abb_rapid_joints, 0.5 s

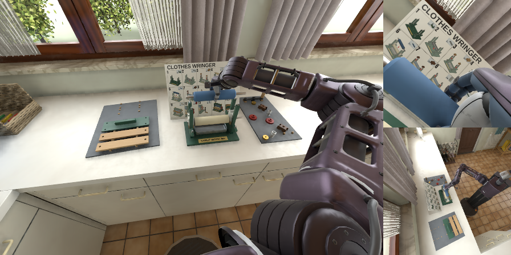R joints 110 75 -106 110 55 -66 63, 527 -366 231, 16 -6 -98, 92 -34 17, 35, tips 13 16 104, 20 63 105, 5 63 105, -8 36 47, -18 35 43. Torso joints 773. Base. Head -28 46. Camera 123 -42 561, 61 -32 -72, -47 -88 0
MoveAbsJ [110.3,75.3,-105.7,110.1,55.5,-66.3,62.6], vmax, fine, tool0;
g_MoveTo 34.8;
Set_thumb [12.8,15.9,104.5];
Set_index [19.8,63.3,105.2];
Set_middle [5.1,63.4,105.2];
Set_ring [-8.1,36.0,46.7];
Set_little [-18.4,35.2,42.7];
Set_torso [773.0];
Set_base [0.0,0.0,0.0];
Set_head [-27.9,46.0];

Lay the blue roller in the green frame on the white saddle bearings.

MoveAbsJ [100.6,75.6,-108.2,110.6,45.3,-58.8,70.8], vmax, fine, tool0;
g_MoveTo 19.8;
Set_thumb [16.1,48.1,93.4];
Set_index [18.3,47.2,101.2];
Set_middle [4.6,48.6,100.1];
Set_ring [-8.2,36.1,46.5];
Set_little [-17.9,34.5,42.6];
Set_base [0.1,0.1,0.0];
